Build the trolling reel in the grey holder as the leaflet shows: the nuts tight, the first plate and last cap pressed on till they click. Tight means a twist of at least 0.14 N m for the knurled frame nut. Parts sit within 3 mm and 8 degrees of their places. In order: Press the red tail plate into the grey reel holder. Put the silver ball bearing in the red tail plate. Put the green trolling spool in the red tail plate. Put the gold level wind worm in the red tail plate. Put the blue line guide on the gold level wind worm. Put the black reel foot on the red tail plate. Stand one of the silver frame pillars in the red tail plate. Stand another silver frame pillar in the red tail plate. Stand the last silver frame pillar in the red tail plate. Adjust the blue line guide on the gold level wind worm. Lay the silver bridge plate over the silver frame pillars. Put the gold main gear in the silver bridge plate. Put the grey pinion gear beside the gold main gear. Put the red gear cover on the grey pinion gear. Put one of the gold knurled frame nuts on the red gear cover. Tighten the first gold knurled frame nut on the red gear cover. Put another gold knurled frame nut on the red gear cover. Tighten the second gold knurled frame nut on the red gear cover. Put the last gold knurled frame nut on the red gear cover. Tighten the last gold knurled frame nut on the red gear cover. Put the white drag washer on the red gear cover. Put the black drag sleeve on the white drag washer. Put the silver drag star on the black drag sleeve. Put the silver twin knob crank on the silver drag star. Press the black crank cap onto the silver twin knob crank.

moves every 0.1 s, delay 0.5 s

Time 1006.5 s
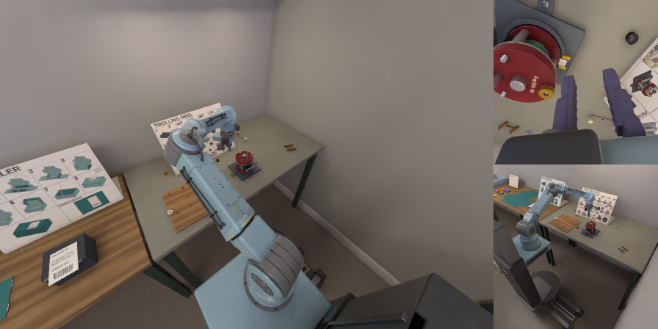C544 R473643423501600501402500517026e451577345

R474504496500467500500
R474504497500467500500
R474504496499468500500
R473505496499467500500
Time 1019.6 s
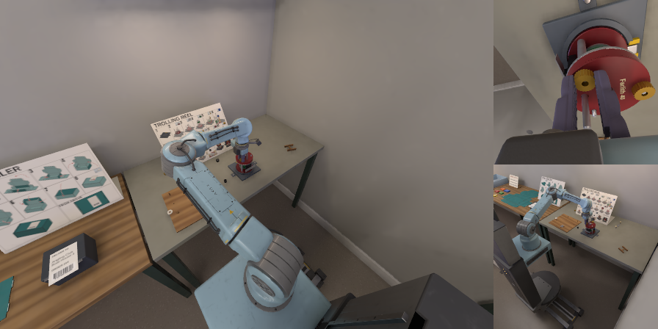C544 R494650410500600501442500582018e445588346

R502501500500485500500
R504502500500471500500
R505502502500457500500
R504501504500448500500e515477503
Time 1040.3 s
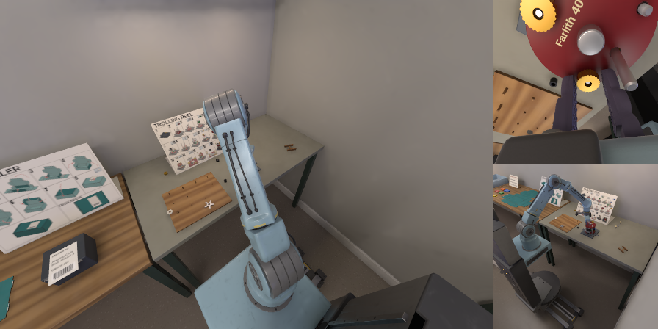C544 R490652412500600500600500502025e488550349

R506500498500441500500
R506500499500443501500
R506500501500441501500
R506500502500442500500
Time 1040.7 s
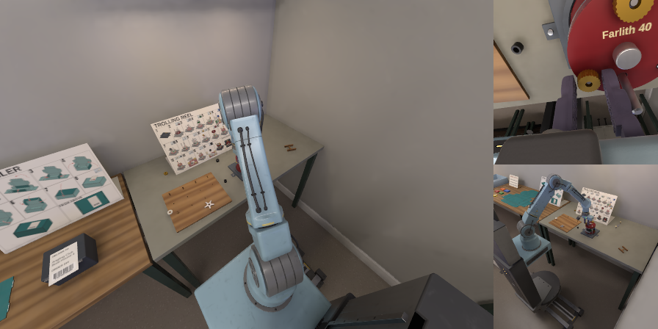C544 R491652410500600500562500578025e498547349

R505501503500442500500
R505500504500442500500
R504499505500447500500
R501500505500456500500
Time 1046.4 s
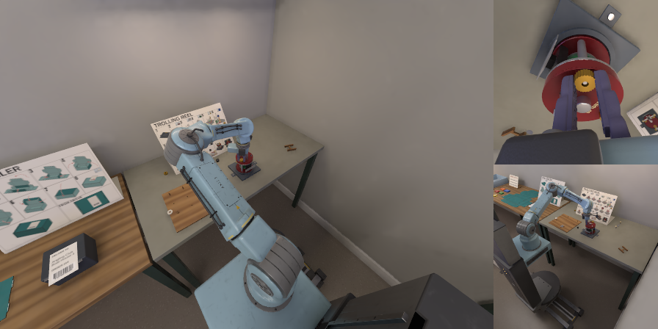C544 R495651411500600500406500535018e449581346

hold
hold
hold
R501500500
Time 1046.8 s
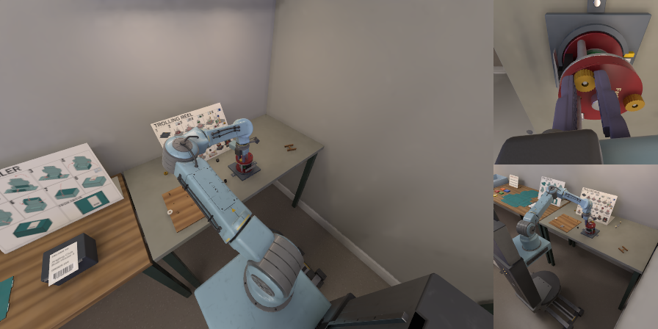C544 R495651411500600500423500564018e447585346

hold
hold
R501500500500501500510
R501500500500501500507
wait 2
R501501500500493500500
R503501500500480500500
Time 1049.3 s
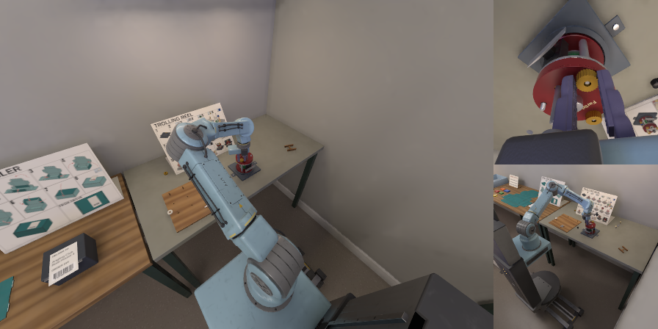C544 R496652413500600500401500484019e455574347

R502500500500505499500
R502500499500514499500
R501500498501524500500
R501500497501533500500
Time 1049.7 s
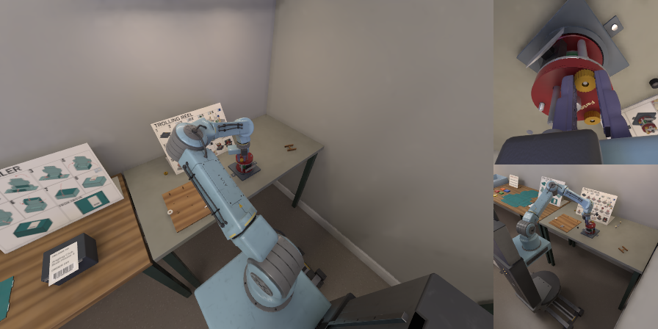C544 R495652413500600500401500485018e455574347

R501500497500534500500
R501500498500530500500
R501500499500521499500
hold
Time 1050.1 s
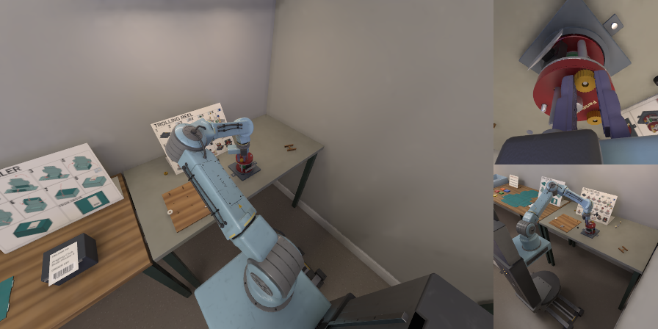C544 R495652412500600500400500497018e453576347

R501500499500504500500
hold
hold
R501500500500501500510
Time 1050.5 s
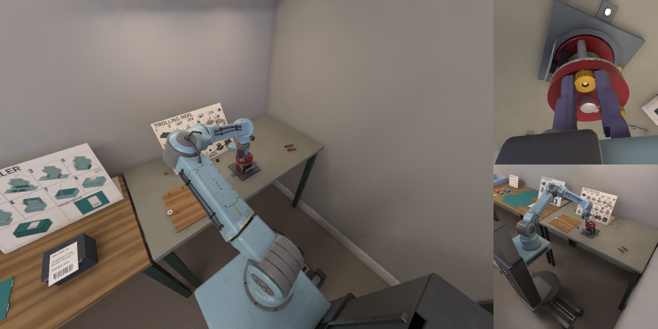C544 R495652411500600501408500539019e449581346

R501500500500501500508
hold
hold
hold
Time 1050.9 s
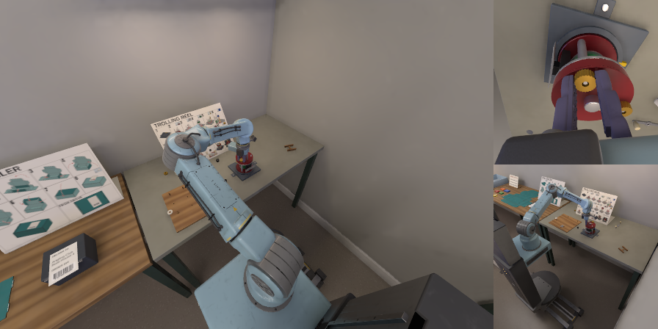C544 R495652411500600501410500543019e449582346

R501499499
R501493499
R501483499
R496478500499497500500
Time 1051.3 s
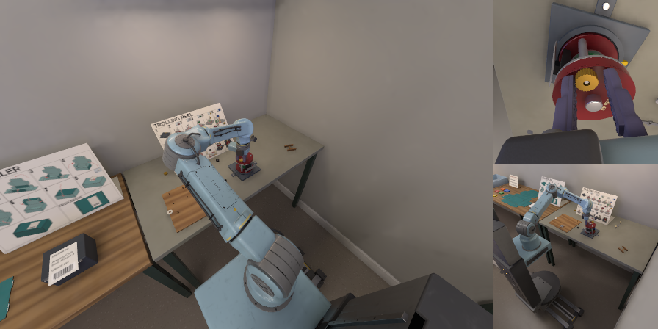C544 R495652411500600501410500544027e449582346

R489479501499490500500
R480483502499483500500
R472487502498477501500
R467491503498474501500
R466494503498472500500
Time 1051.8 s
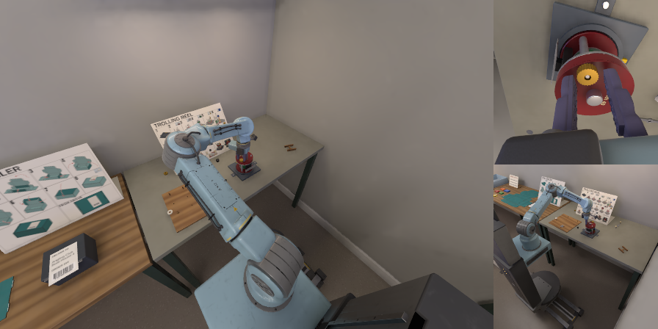C544 R496647411500600501410500544027e450578345

R466495503497471500500
R467496503497470500500
R468498503498470500504
R468499503498470499500
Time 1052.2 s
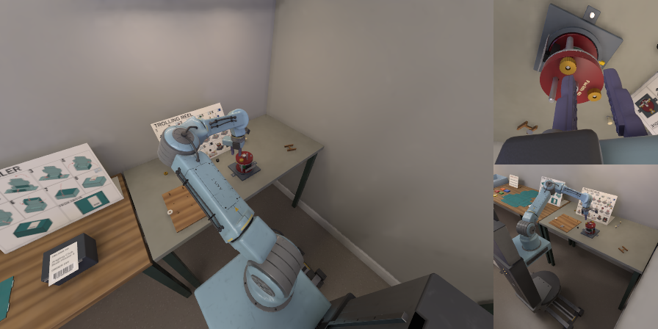C544 R486640412500600498402500517027e450571341

R469499503498470499500
R470500503498470499500
R469500503498469499500
R469501503498470498500
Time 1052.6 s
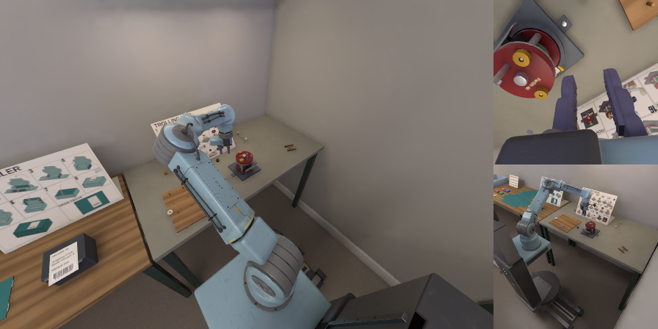C544 R472638413502600495404500474027e450569339

R470501502499470498500
R469501501499469498500
R469501501499469498500
R469502501499469498500
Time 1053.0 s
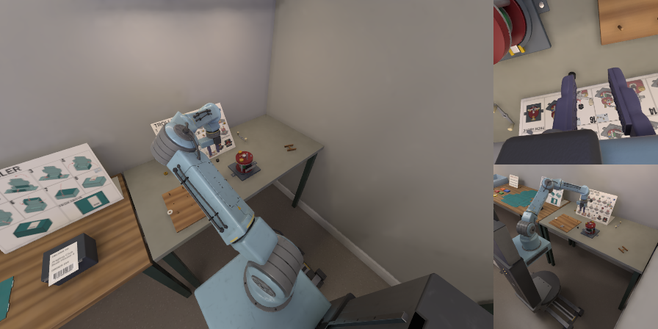C544 R458638415507600494426501433031e450569339

R470503500499469497500
R469503500500469497500
R469503500501470498500
R469503499501469498500
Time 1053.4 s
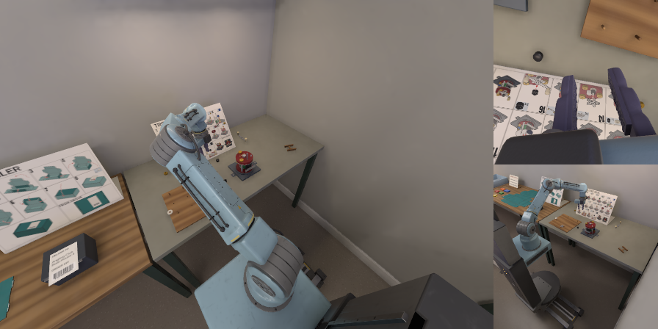C544 R444638416513599496464501407031e448571339

R468504498501468498500
R469504498501469498500
R469504498501469498500
R469505498502469498500
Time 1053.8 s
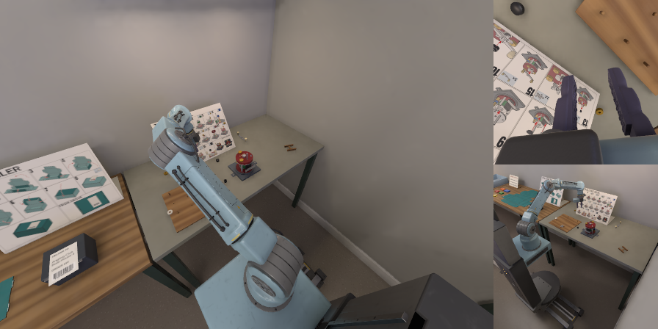C544 R431639416517598502510501400031e446574338

R470506498502470498500
R468506497502469498500
R469508496502470499500
R469508496502470499500
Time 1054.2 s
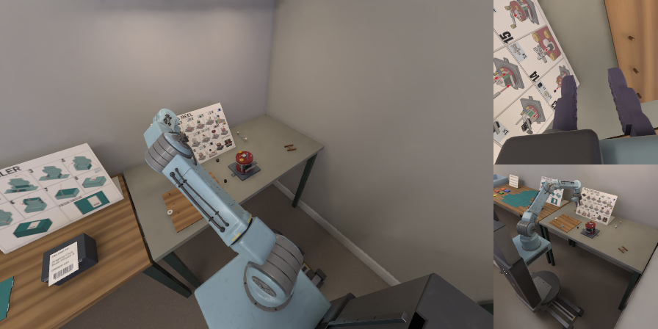C544 R418641416517598512554501416031e443577337

R469509497502471499500
R468511497503471500500
R469514496503472500500
R469516496502472500500
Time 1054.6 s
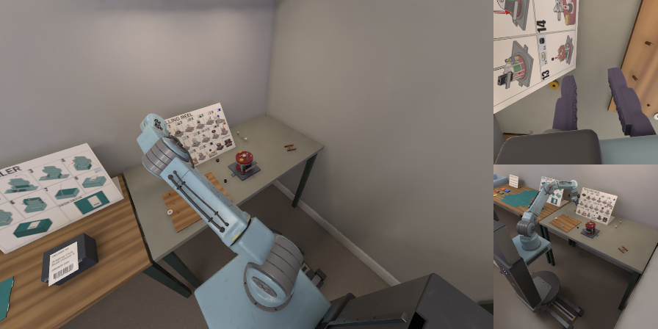C544 R404644415513597522586500449031e441581336

R473522497502474501500
R480526498502477501500
R488529498501483501500
R495533500
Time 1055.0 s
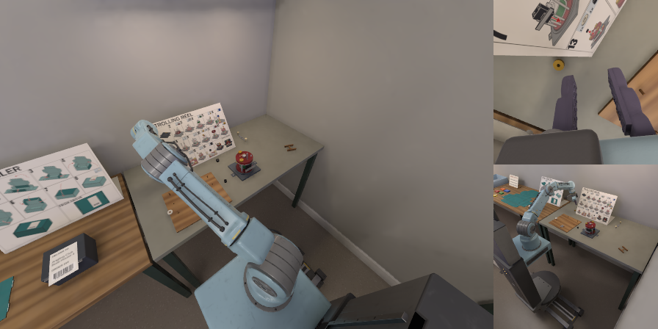C544 R390648413503596529600500491031e438585336

R500530500
R500523500
R500514500501500500500
hold
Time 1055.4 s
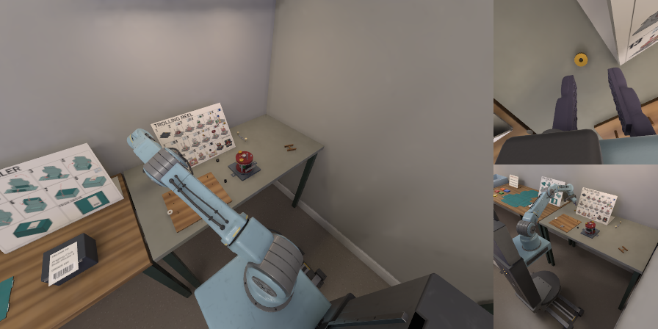C544 R380658412492595530596499528031e437592338

hold
hold
hold
R500504499
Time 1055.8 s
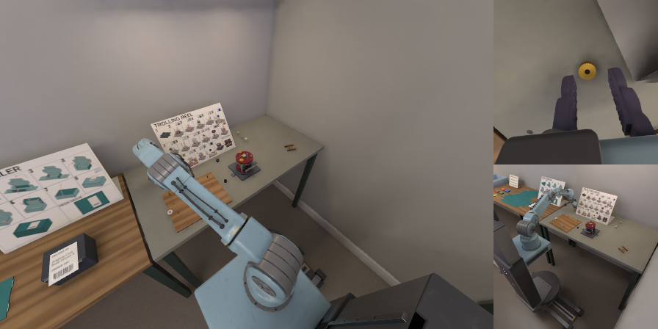C544 R379670412491595530595500531031e436597339

R500508499e497505498
R500511499e496507498
R501511500
R501509500
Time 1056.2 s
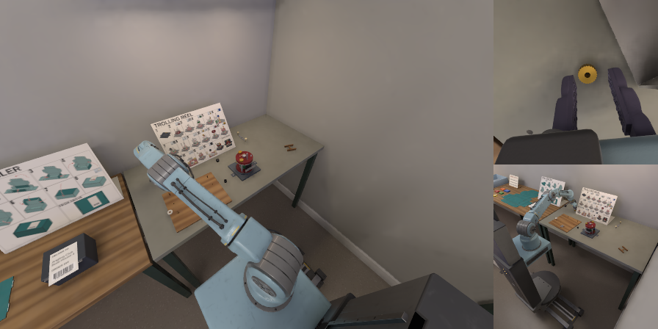C544 R379670412491595531595499531031e436597339

R500506500
R500503500
R502501501
hold
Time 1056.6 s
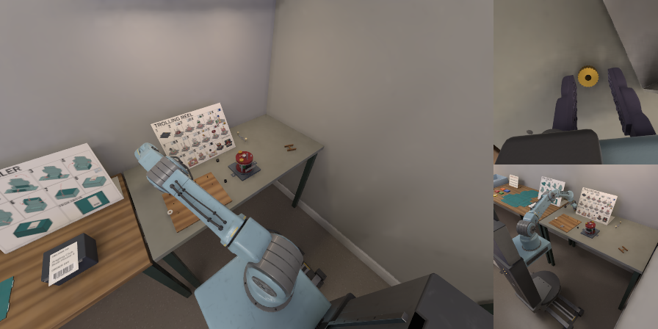C544 R379674412491595531595499531031e435599339

hold
hold
R500500500500500500483
hold
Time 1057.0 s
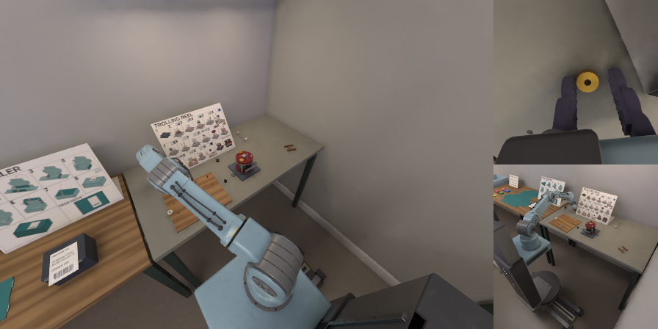C544 R380676412491595531595499531031e435600339

hold
hold
hold
hold
hold
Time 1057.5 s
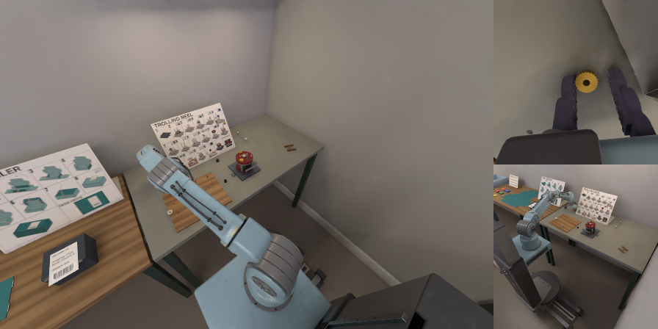C544 R380676412491595531595499531028e435600339

R500500500500500500490
hold
hold
hold
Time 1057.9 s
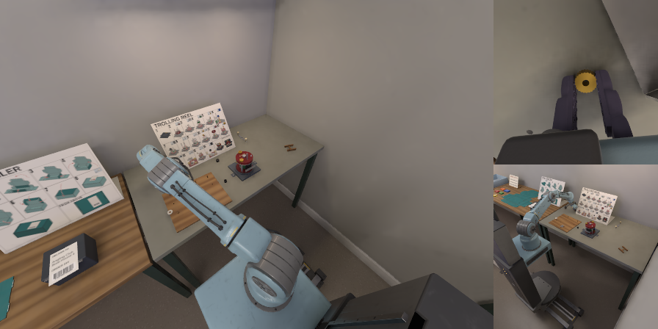C544 R380676412491595531595499531020e435600339

hold
R500487500
R500473500
R502457500500499500500
R505449500500498500500
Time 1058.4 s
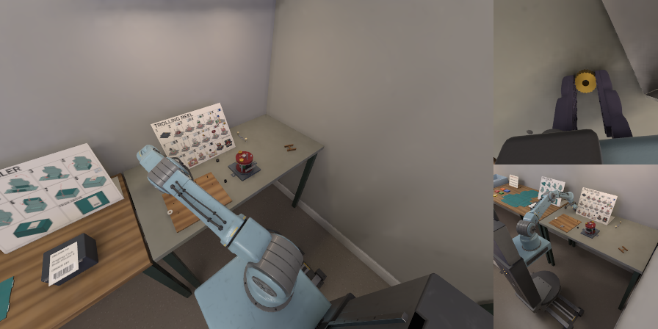C544 R380676412491595531595499531019e435600339

R510444501500498500500
R514445501499498499500
R519448502499498499500
R524449502500498500500
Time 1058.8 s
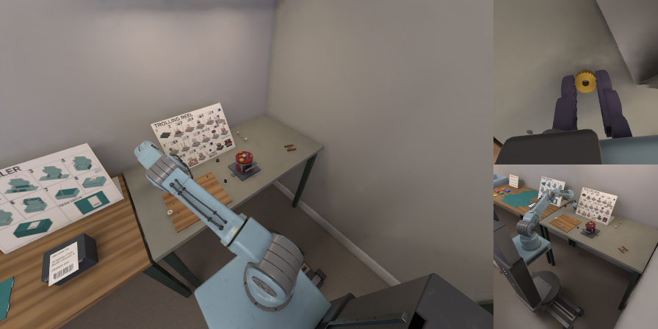C544 R380666412490595531595499532019e437593338

R532454503500497500500
R539460504500497500500
R545475504500498500500
R551487504500498500500
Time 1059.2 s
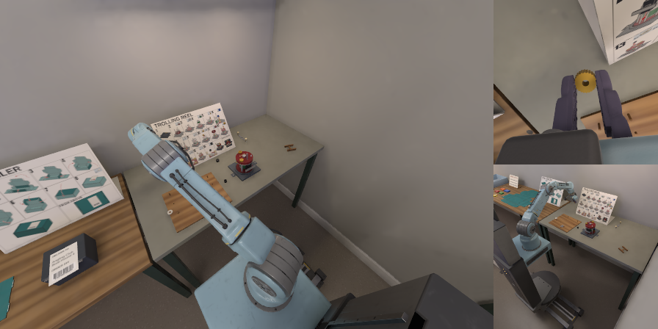C544 R386642412490595530594499534019e442577336

R554495505500497500500
R557498506500497500500
R556500505500497500500
R558500505500497499500
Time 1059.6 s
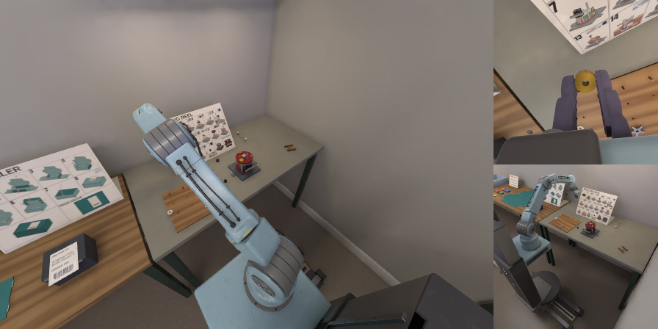C544 R403625414488595530593500538019e453559333

R557500505500497499500
R558500506500497500500
R558500506499497500500
R556500505499498500500
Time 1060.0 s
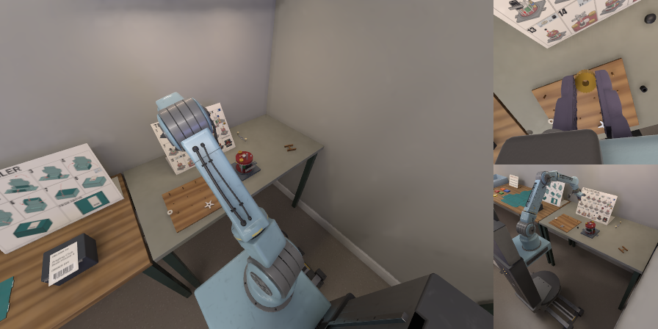C544 R427624416487595529591500542019e468547333

R557500505500498500500
R558499505500497500500
R556500505500497500500
R555500506500498500500
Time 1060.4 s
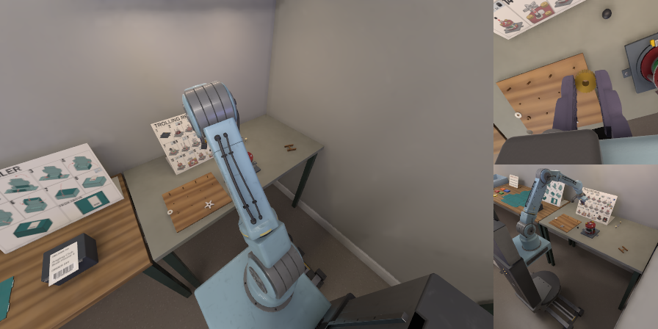C544 R452624418486595528589499546019e482540334

R552501505500498500500e524498503
R546504504500498500500
R540517503
R533531503500499500500
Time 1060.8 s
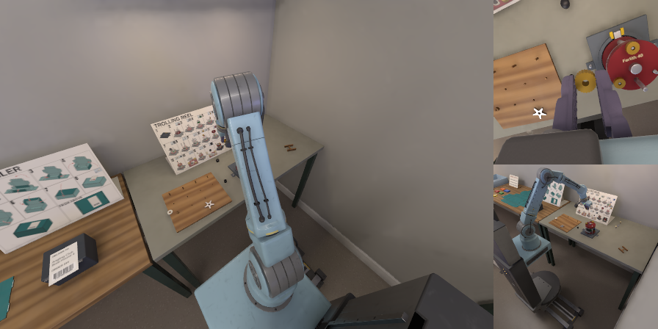C544 R477624419485595528587500550019e497536335

R523541503500498500500
R514542502
R507534500
R502522500500499500500
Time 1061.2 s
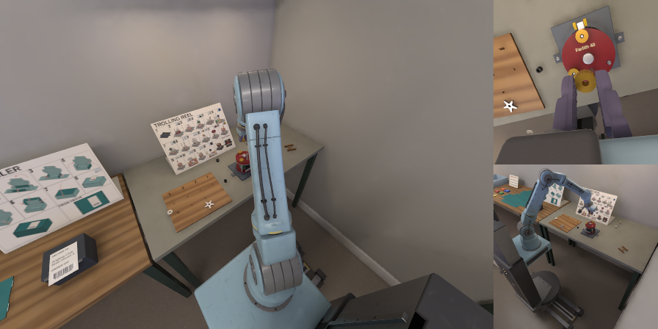C544 R497627421484595527586499552019e506536338

R500510499
hold
hold
hold
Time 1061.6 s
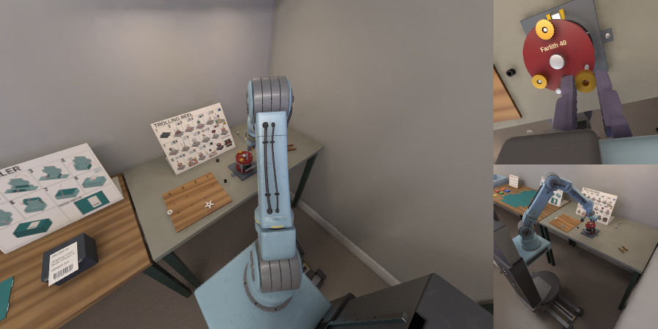C544 R504644421484595527585499553019e512542346

R500504501
R500507500
R500509500
R500509500
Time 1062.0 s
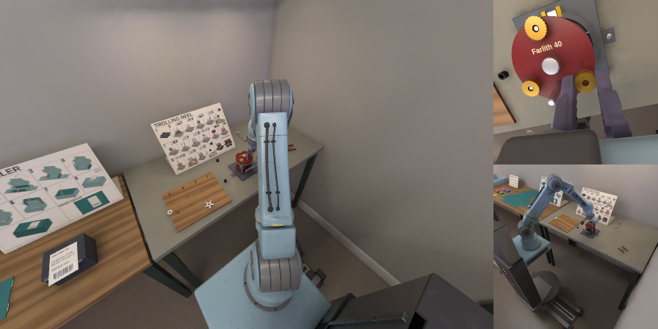C544 R504646421483595527584499554019e513543348

R500507500
hold
hold
hold
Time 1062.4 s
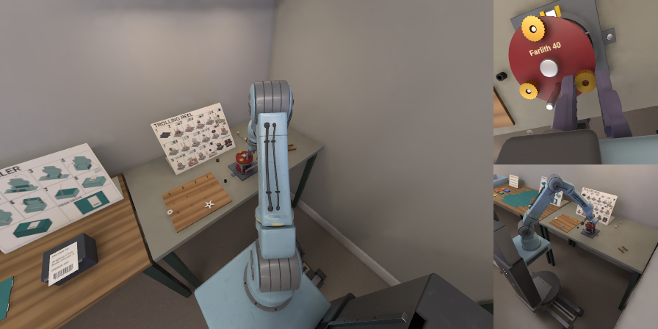C544 R504649422484595527584499554019e513544349

R500500500500500500510
R500500500500500500507
hold
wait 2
R500499500
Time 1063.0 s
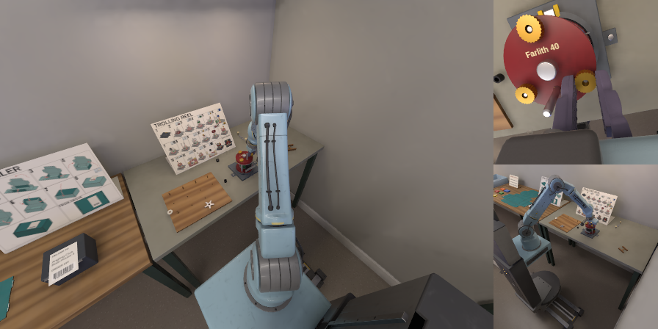C544 R504650422483595527584499554019e513545350

R499496500
R499487499
R499478499
R500475500
R501478500500497499500
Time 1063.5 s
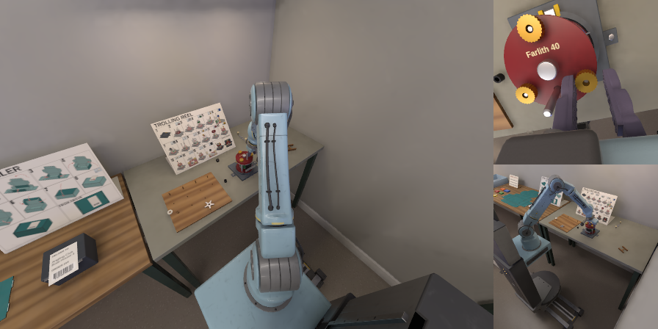C544 R504650421483595527584500554026e513545350

R501489499499489499500
R501498498498479498500
R502504497497471497500
R502504497496467496500
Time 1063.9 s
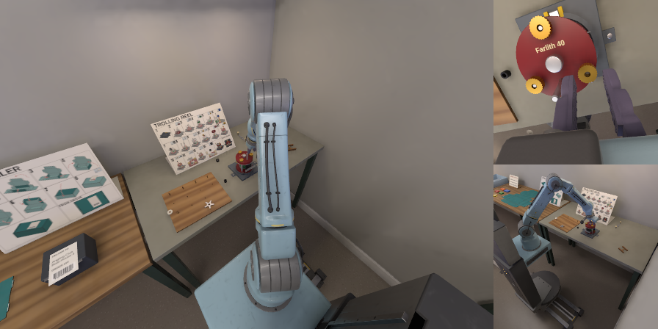C544 R504642421484595527584499554026e512541346

R503504497497464495500
R504504499498464495500
R504503499498463495500
R504504499499464495500
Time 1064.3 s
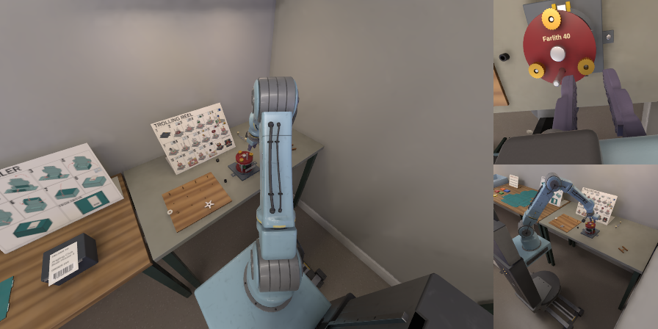C544 R504640420480596519566499575026e516542346

R504504500500463495500
R504504500501464495500
R503503501501465495500
R503504501502464495500
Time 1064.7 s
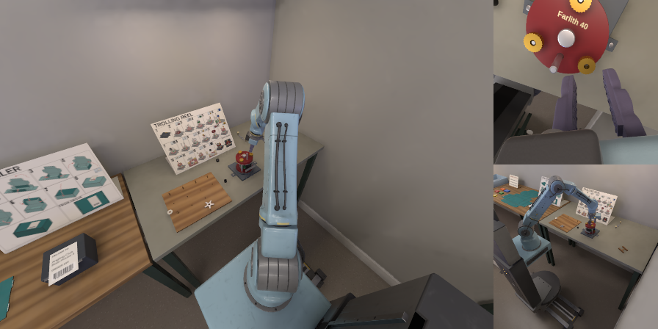C544 R506642420482598504517499598026e521546351

R504504502503464495500
R504503502503465496500
R502503503503467497500
R502504503504471497500e500500501
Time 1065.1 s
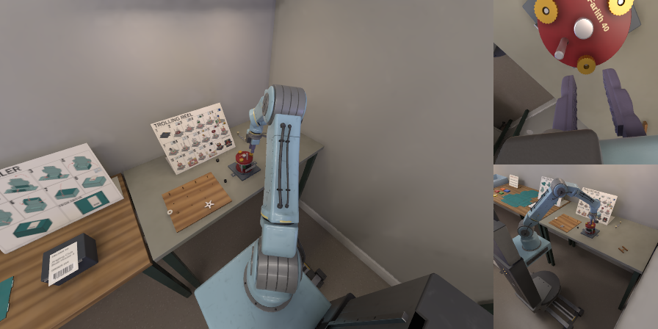C544 R507643420490599496464500593026e523549354

R501504502503478498500
R500503501502486499500
R501505501501493500500
R500507500500498500500
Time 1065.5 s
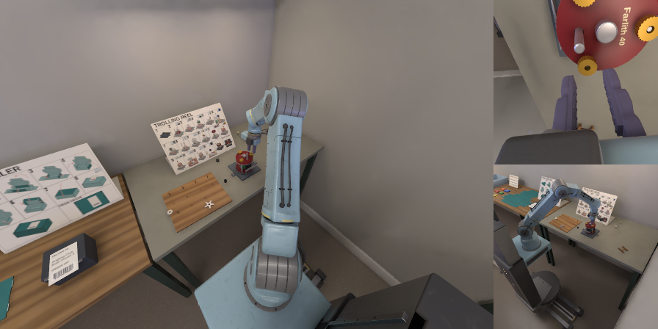C544 R509645421498600497422500562026e525550355

R500509500
R499510500
R500508500
R500505500
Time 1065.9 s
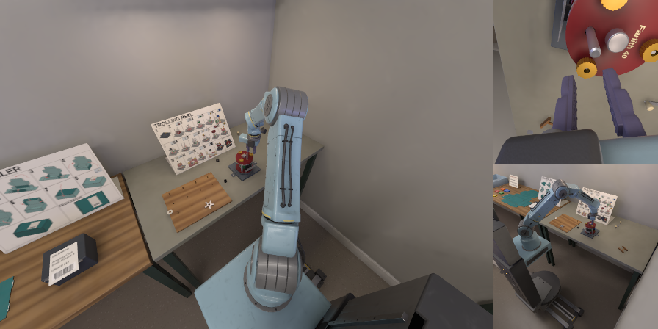C544 R509647421500600501409500542026e525551355

hold
hold
hold
R500500500500500500488
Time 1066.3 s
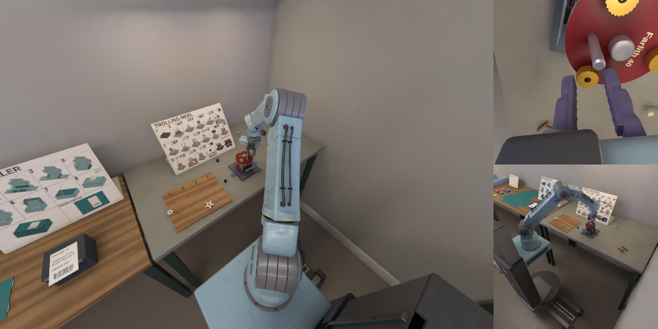C544 R509651421501600500409500541026e525553357

hold
hold
R500500500
hold
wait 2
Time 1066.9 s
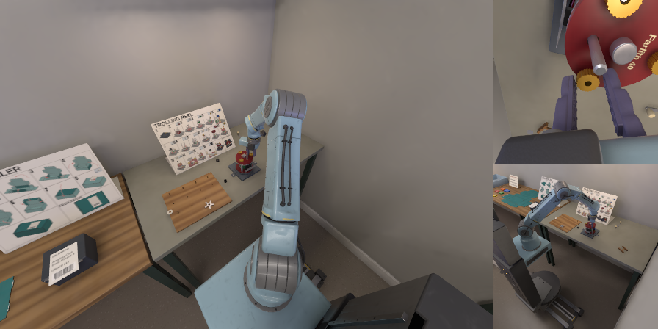C544 R509651421500600500409500542024e525553357

R501500499500500500490
hold
hold
R501500499500508500500
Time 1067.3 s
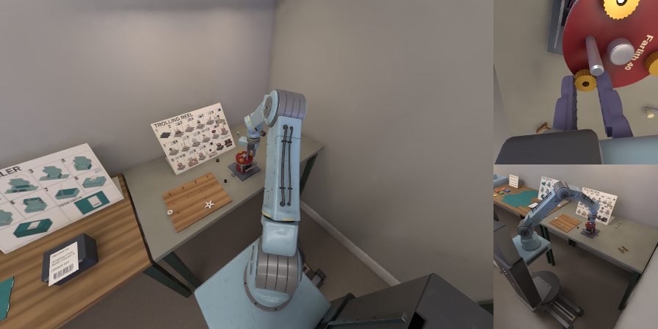C544 R509651421500600500409500541020e525553357

R500500498500521500500
R498500498500536500500
R497500497500548500500
R497500498500554500500
R496500498500556500500
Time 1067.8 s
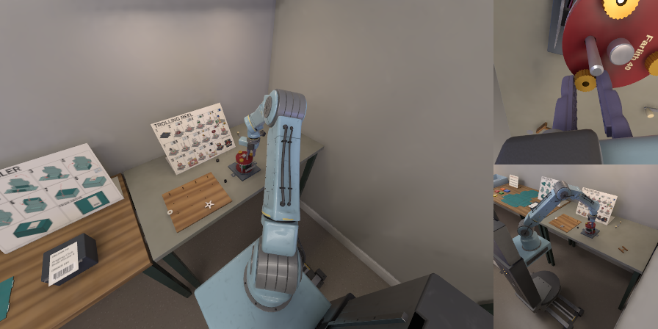C544 R509651421500600500410500543019e524553357

R496500499500557500500
R496500500500557500500
R496500501500557499500
R496500502500557499500
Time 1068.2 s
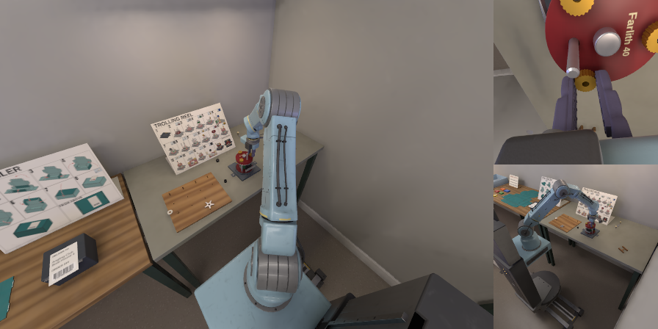C544 R508651420500600500448500585019e518551356

R497500503500557500500
R498500504500557500500
R499500504500556500500e474507500
R500500505500556500500e475509501
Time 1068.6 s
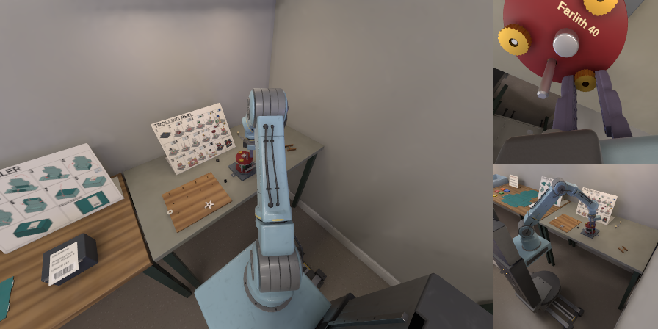C544 R506651420500600501530499595019e508551355

R501500505500557500500
R502500505500556500500
R503500504500557500500
R503500504500557500500
